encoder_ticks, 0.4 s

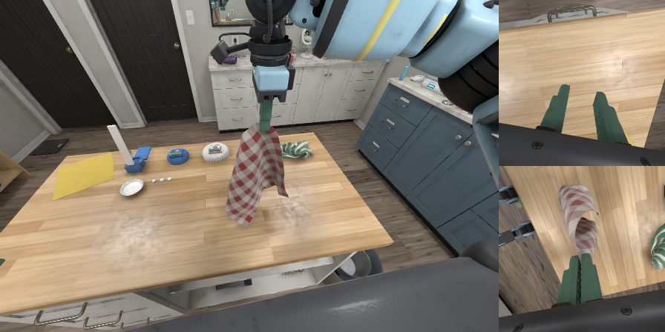R joints 130 26 -90 90 -69 100 -18, 475 -106 1188, 0 0 -100, 100 -10 0, 2. L joints -4 147 -30 118 -35 18 149, 364 514 990, 17 6 -98, 34 93 12, 31. Torso joints 472. Base. Head -10 45. Camera 150 -14 1394, 70 -12 -71, -17 -98 0
3533,2339,1027,3067,1261,3187,1839,2,1997,3717,1708,3388,1654,2258,3743,31,472,0,0,2048,1934,2560

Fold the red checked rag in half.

3574,2332,1026,3027,1294,3215,2006,1,1997,3718,1708,3388,1654,2258,3743,31,472,0,0,2048,1934,2560
